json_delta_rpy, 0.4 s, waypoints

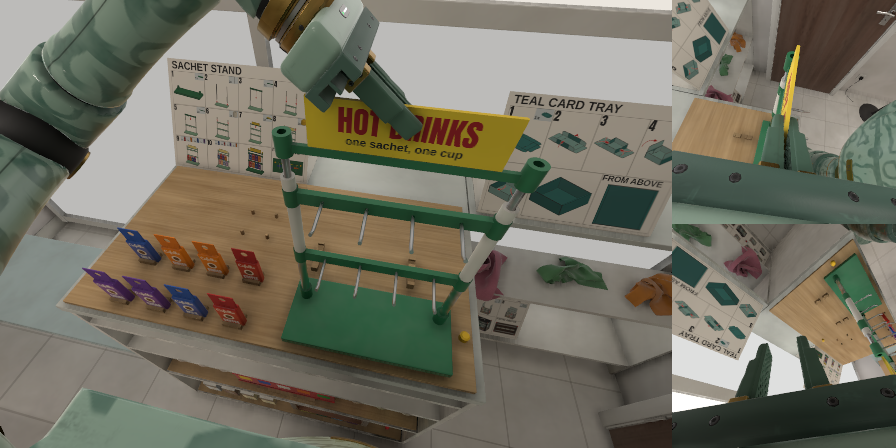R 444 -405 513, 28 31 -91, -84 53 -7, 30. L 390 3 449, 0 -76 -65, -100 0 0, 3. Base. Head 12 50. Camera 111 16 613, 63 13 -77, 21 -98 0

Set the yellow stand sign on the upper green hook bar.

{"right": {"position": {"x": -0.1, "y": -0.1, "z": 0.0}}, "left": {"position": {"x": 0.1, "y": 0.2, "z": -23.2}, "grip": 0.00}, "base": {"forward": 0.2, "left": 0.0, "turn_left": 0.0}}
